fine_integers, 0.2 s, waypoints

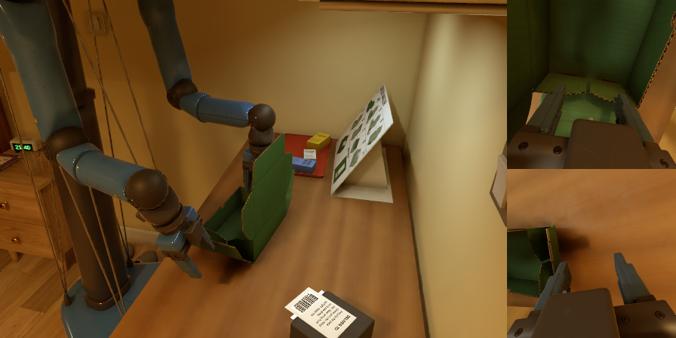R 506 -253 100, 24 34 -91, 11 -94 -32, 62. L 485 107 76, -1 1 -100, -100 -1 1, 70. Base. Camera 900 -816 679, -38 80 -47, 90 43 0
50628,-25291,9958,-27753,-981,-3626,6182,48516,10692,7574,22330,-22067,-158,7025,0,0,0

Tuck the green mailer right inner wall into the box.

50865,-25312,9768,-27770,-958,-3581,6182,48683,10490,6160,22373,-21986,40,6981,-6,7,5
